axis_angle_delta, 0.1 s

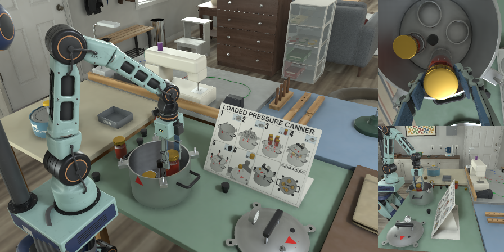R 360 -142 932, 0 0 -100, 100 0 0, 57. Base. Camera -410 -775 1692, 69 49 -53, 56 -83 -4

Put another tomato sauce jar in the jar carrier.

position: 0.0 -0.1 -2.9; rotation: -0.24 -0.93 0.28 0.3; gripper: 4.5
base: 0.0 0.0 0.0
